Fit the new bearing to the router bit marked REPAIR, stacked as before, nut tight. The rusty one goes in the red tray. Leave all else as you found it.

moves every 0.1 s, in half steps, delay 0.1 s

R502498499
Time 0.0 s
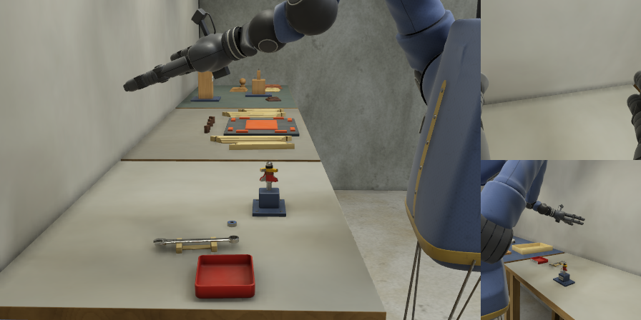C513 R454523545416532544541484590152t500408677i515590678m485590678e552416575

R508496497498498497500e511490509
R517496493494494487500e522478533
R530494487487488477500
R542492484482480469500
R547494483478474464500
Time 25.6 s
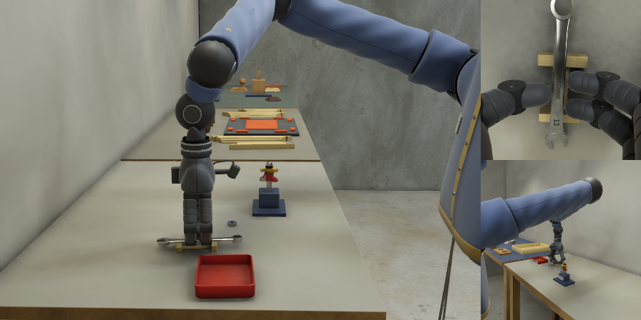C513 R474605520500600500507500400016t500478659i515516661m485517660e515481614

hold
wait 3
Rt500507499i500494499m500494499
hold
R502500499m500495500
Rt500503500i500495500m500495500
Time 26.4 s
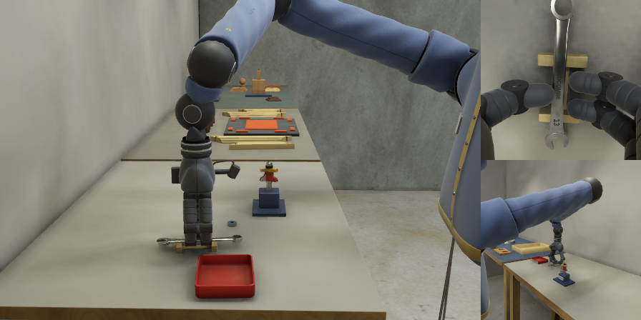C513 R474605520500600500507500400010t500483659i515516660m485516660e515481614

Rt500499500i500496500m500495500
Ri500500499m500499499
Rt500500499i500500499
Rt500503498i500499499m500499499
Rt500503499
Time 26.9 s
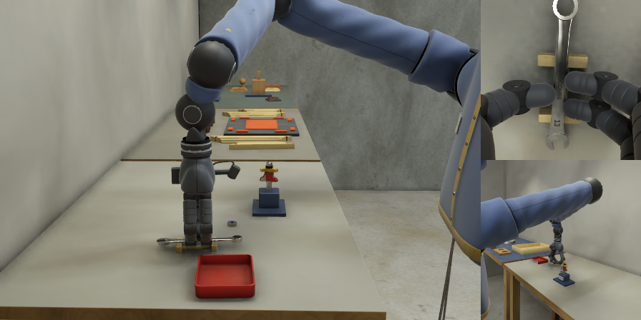C513 R474605520500600500507500400007t500484659i515513659m485513660e515481614

hold
hold
hold
R501500497
R501502497
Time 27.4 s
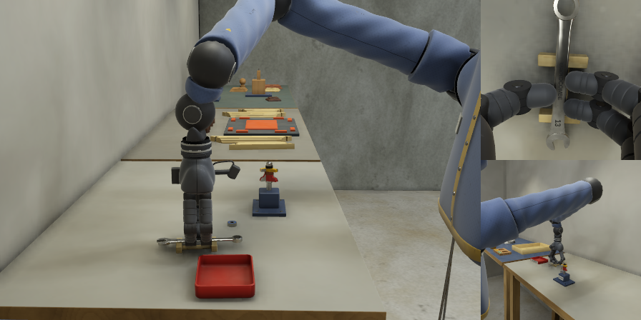C513 R474605520500600500507500400006t500484659i515513660m485513660e515481614

hold
hold
hold
R503496498
R503492498
R501488497e503492498
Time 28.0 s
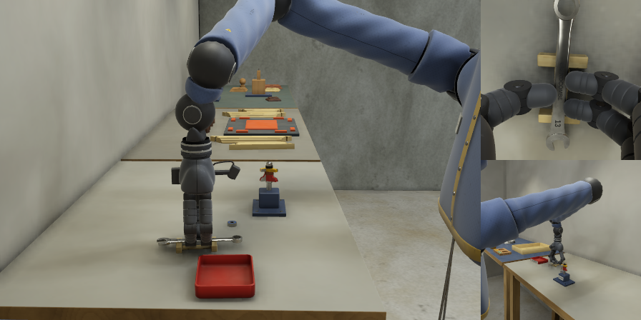C513 R474605520500600500507500400006t500485659i515513660m485513660e515481614

R501484497
hold
hold
R502498499
hold
Ri500497499m500497499
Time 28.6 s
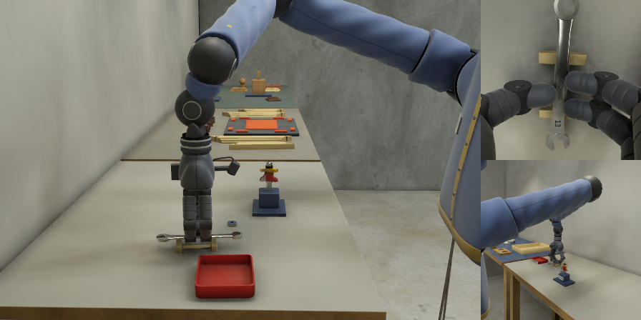C513 R474603520500600500507500400006t500485659i515513660m485513660e515479614

R503494498t500503499
R503492498
R502490499
R501488497t500503498i500497498m500497498
R501486497
R502486499
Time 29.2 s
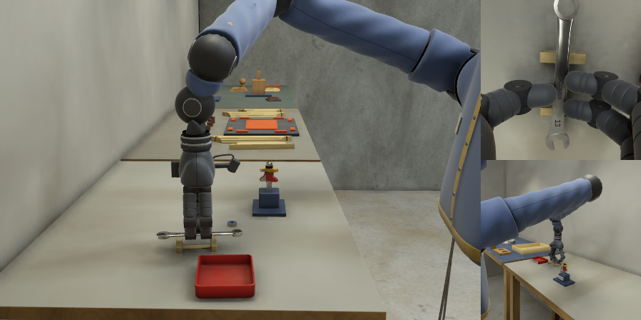C513 R474601520500600500507500400006t500484659i515513660m485513660e516478614

R502486499
R501486497
R501486497
R501488497
R502492499
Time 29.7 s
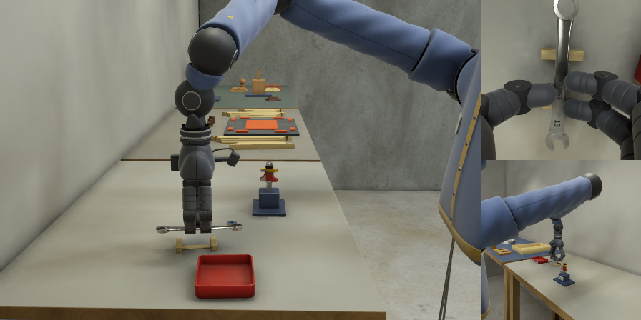C513 R474598520500600500507500400006t500484659i515513660m485513660e517477615

hold
hold
hold
R502494496
hold
R502492499
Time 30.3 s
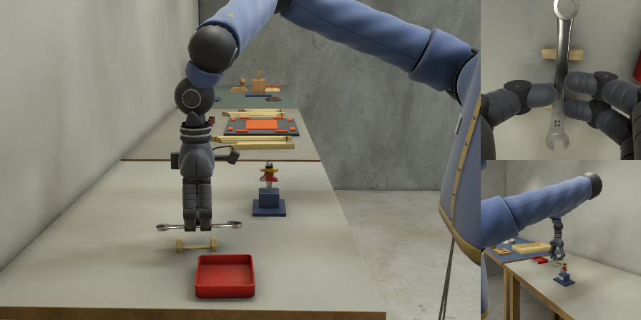C513 R474597520500600500507500400006t500484659i515513660m485513660e517476615

R502494499
R502492499
hold
hold
hold
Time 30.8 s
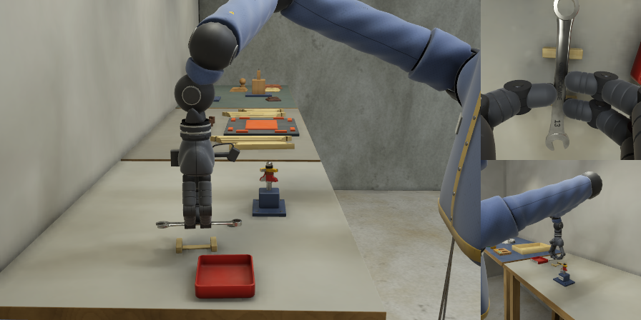C513 R474596520500600500507500400006t500484659i515513660m485513660e517476615

R503516498
R503536498
R501542497e489526498
R499532498
R502516496
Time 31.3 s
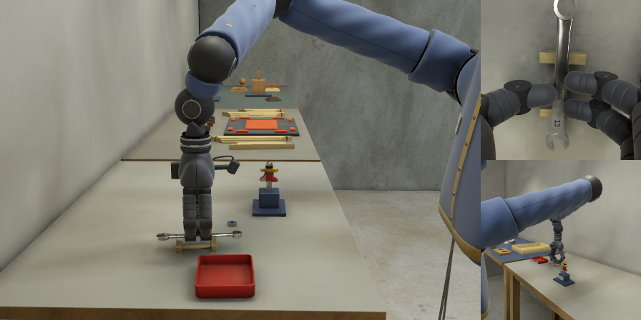C513 R474603520500600500507500400006t500484659i515513660m485513660e515479614

R503504498
hold
hold
Rm500498499
Rt500501500i500499500m500499500
Rt500499500i500501500m500501500
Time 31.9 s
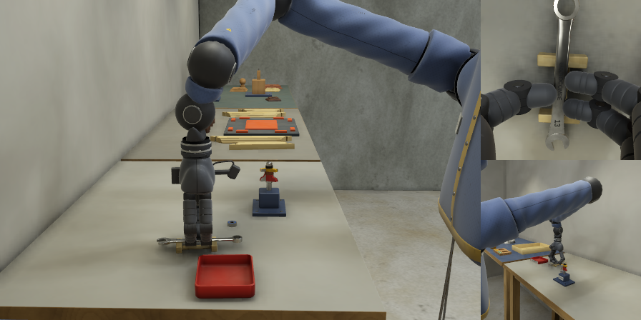C513 R474605520500600500507500400006t500484659i515513660m485513660e515481614

Rt500497500i500502500m500502500
Rt500496500i500504500m500504500
Rt500493500i500508500m500508500
Rt500490500i500511500m500511500
Rt500492500
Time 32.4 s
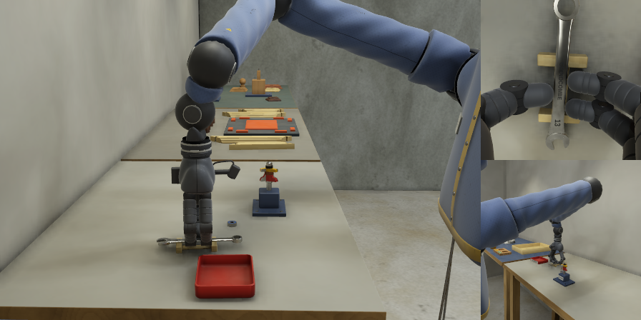C513 R474605520500600500507500400014t500480659i515517660m485517660e515481614

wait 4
Rt500501500
hold
hold
Rt500506500i500495500m500495500
hold
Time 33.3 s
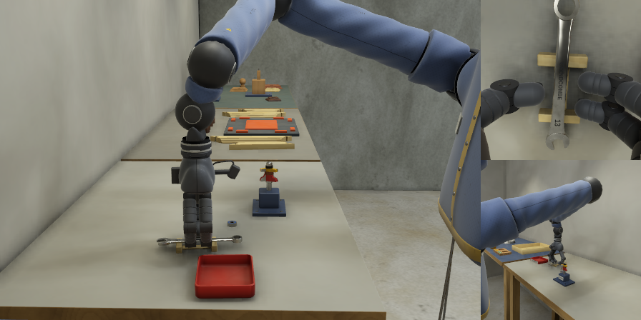C513 R474605520500600500507500400030t500473659i515525660m485526660e515481614

Ri500495500m500495500
Rt500503500i500495500m500495500
Ri500495500m500495500
Rt500503500i500495500m500495500
Rt500504500i500495500m500495500
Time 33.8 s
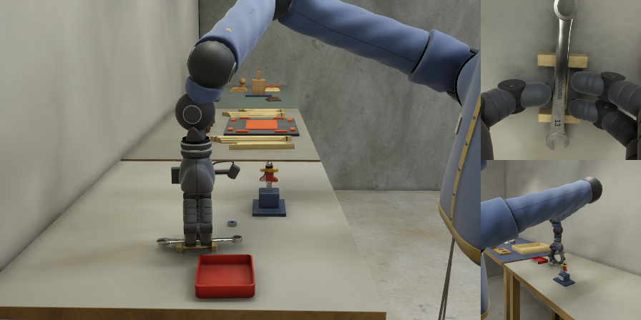C513 R474605520500600500507500400016t500479659i515518660m485518660e515481614

Ri500495500m500495500
Rt500504499i500495500m500495500
Rt500504499i500495500m500495500
Rt500501500i500495500m500495500
R502500499t500501499i500499499m500498499
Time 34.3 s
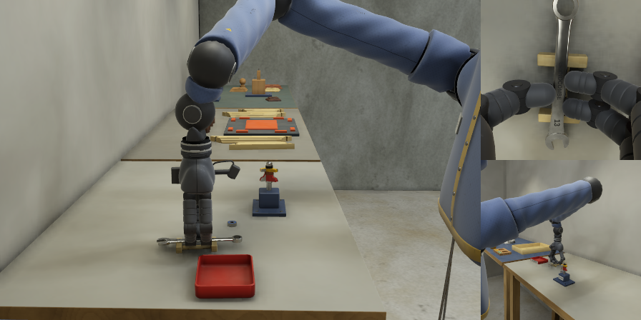C513 R474605520500600500507500400006t500483659i515512661m485512661e515481614

Rt500502498i500499498m500499498
hold
hold
hold
R502496496
hold
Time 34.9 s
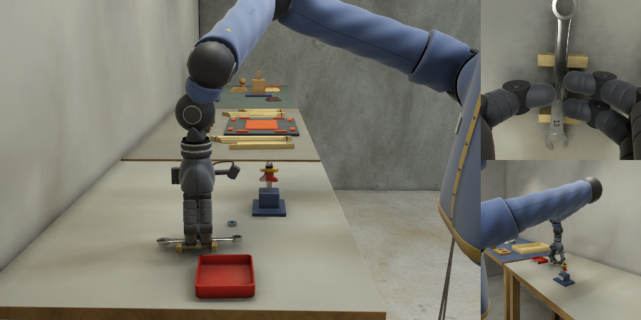C513 R474605520500600500507500400006t500483659i515512660m485512660e515481614

R501494497
R502492499
R502490499
R502490499
R501490497
